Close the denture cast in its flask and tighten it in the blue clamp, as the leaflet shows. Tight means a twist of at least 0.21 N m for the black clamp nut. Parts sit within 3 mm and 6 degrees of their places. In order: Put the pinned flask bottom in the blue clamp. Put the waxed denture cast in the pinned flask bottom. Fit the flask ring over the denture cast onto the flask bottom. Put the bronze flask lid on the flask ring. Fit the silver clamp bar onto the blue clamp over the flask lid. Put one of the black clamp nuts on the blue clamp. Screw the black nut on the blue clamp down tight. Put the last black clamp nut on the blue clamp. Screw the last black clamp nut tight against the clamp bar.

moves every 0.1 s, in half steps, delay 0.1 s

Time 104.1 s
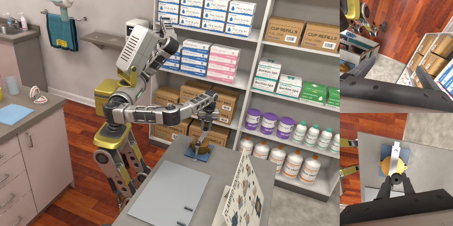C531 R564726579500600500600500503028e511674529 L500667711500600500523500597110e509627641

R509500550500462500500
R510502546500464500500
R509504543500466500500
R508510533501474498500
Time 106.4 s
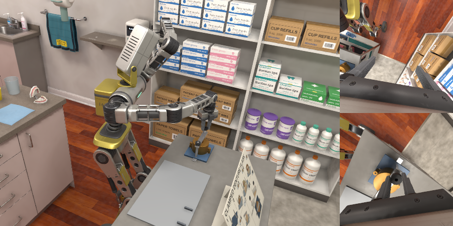C531 R567735594500600500591500542028e515680544 L500667711500600500523500597110e509627641

R500516500
R500516500500508500500
R500510500500546500500
R500504500500588500500
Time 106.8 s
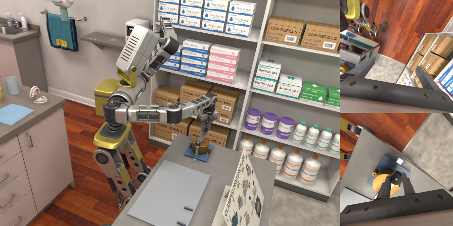C531 R568738594500600500593500536028e515682544 L500667711500600500523500597110e509627641

R500504500500610500500
R500504500500614500500
R500504500500614500500
R500504500500614500500
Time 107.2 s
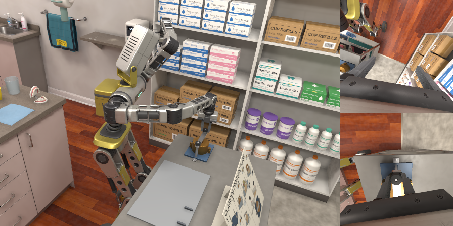C531 R568738594500600500591500459028e515681544 L500667711500600500523500597110e509627641

R500504500500612500500
R500504500500612500500
R500504500500614500500
R500502500500614500500
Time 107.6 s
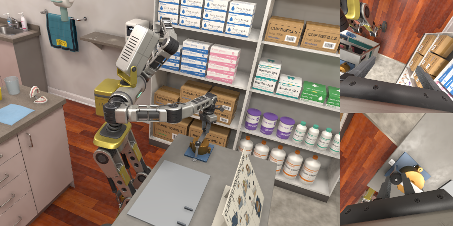C531 R568738594500600500531500405028e515680545 L500667711500600500523500597110e509627641

R500502500500614500500e498492499
R500502500500614500500
R500502500500614500500
R499502502500612500500
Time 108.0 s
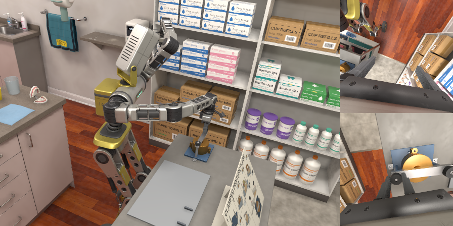C531 R568738594500600500459500409028e515679545 L500667711500600500523500597110e509626641

R499502502500612500500
R499502502500612500500
R499502502500612500500
R500502500500606500500
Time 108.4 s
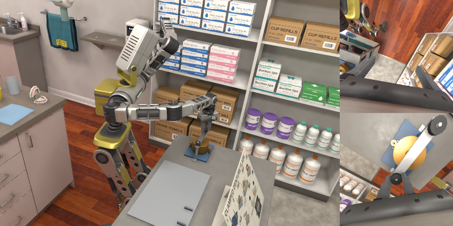C531 R568738593500600500402500480028e515678545 L500667711500600500523500597110e509626641

R500502500500578500500
R499502502500544500510
R499502502500520500508
hold
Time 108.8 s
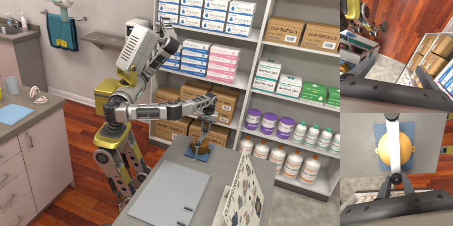C531 R568738594500600500404500527030e515678545 L500667711500600500523500597110e509626641

hold
hold
hold
R501500498500456500500
R501500498500410500500
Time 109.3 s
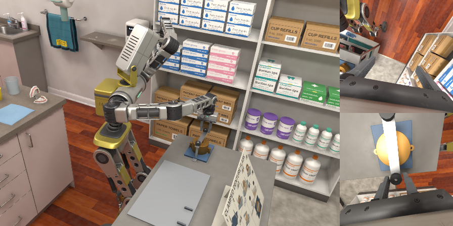C531 R567739594500600500404500526036e515678545 L500667711500600500523500597110e509626641

R500500500500394500500
R500500500500394500500
R500500500500392500500
R500500500500392500500
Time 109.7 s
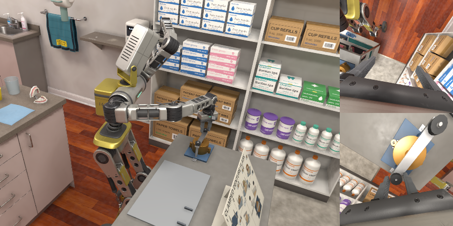C531 R567739594500600500418500442036e515679545 L500667711500600500523500597110e509626641

R500500500500392500500
R500500500500392500500
R500500500500394500500
R500500500500394500500
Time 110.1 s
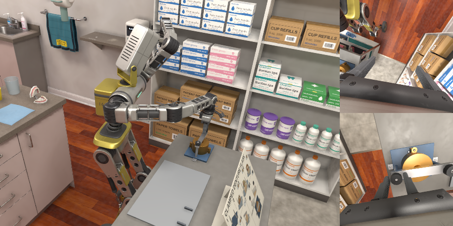C531 R567739594500600500475500403036e515680545 L500667711500600500523500597110e509626641

R500500500500392500500
R500500500500392500500
R500500500500394500500
R500500500500394500500
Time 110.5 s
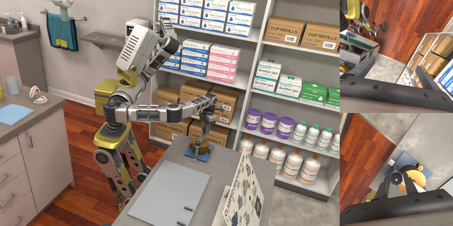C531 R567739594500600500560500420036e515681544 L500667711500600500523500597110e509626641

R500500500500392500500
R500500500500392500500
R500500500500392500500
R500500500500392500500
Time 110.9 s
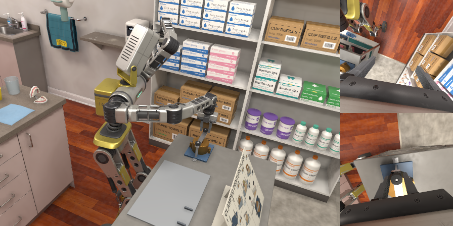C531 R567739594500600500598500478036e515681544 L500667711500600500523500597110e509626641

R500500500500394500500
R500500500500394500500
R500500500500392500500
R500500500500392500500
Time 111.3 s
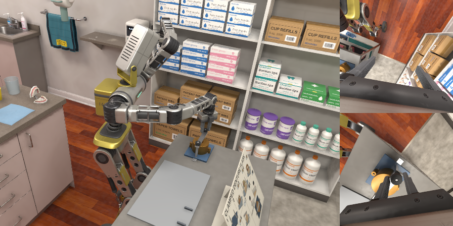C531 R567739594500600500578500563036e515682544 L500667711500600500523500597110e509626641

R500500500500394500500
R500500500500394500500
R500500500500392500500
R500500500500392500500
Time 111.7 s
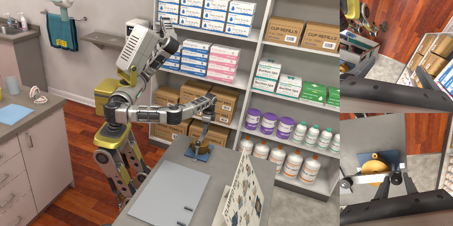C531 R567739594500600500519500598036e515683544 L500667711500600500523500597110e509626641

R500500500500392500500
R500500500500400500500
R500500500498438499500
R500500500498478499500
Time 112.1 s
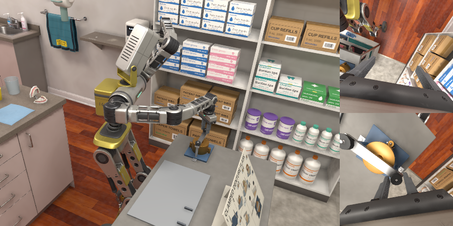C531 R567739593500600500448500585036e515683544 L500667711500600500523500597110e509626641

R500500500500496500500
R500500500500500500481
hold
hold
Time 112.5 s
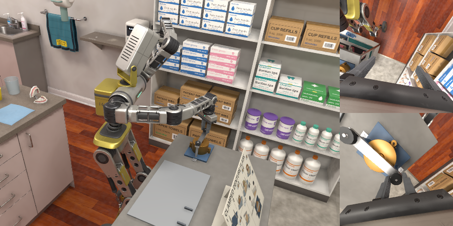C531 R567739593500600500444500583028e515683544 L500667711500600500523500597110e509626641

hold
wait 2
R500500500500546500500
R500500500500594500500
R500500500500612500500
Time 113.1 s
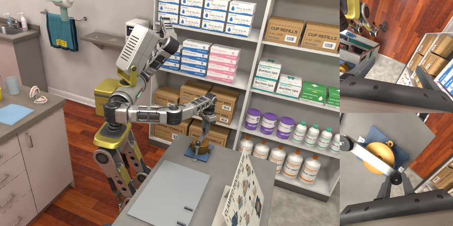C531 R567739593500600500465500594028e515683544 L500667711500600500523500597110e509626641

R500500500500612500500
R500500500500612500500
R500500500500612500500
R500500500500612500500
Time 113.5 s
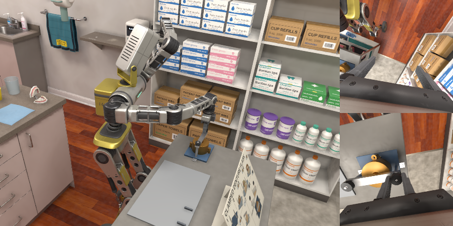C531 R567739594500600500546500589028e515683544 L500667711500600500523500597110e509626641

R500500500500612500500
R500500500500612500500
R500500500500612500500
R500500500500614500500e497488498
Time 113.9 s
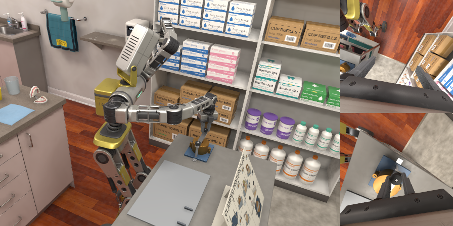C531 R568739594500600500599500516028e515682545 L500667711500600500523500597110e509626641

R498500499500614500500
R498500499500612500500
R498500499500612500500
R498500499500612500500
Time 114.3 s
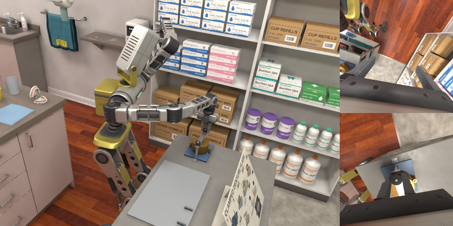C531 R568739594500600500577500437028e515680545 L500667712500600500523500597110e509627641

R498500499500612500500
R498500499500612500500
R498500499500612500500
R498500499500612500500
